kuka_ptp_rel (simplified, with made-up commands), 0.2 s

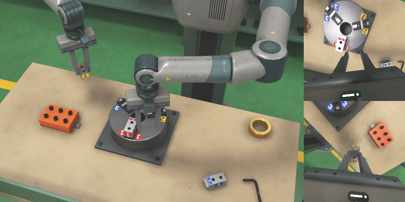R joints 89 76 -85 129 -88 94 11, 438 -402 144, 0 0 -100, 67 -74 0, 32. L joints 94 4 -92 78 94 -88 -81, 629 -79 146, 0 0 -100, -43 90 0, 47. Torso joints 726. Base. Camera 1361 171 1137, -63 -20 -75, -30 95 -1

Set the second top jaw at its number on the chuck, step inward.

R: PTP_REL {A1 -0.57, A2 -7.29, A3 0.27, A4 0.62, A5 -0.41, A6 0.08, A7 -4.88}
R: GRIP(0.2)
L: PTP_REL {A1 -0.73, A2 4.92, A3 0.05, A4 2.83, A5 -1.19, A6 0.10, A7 15.31}
SET_torso({t1 3.7})
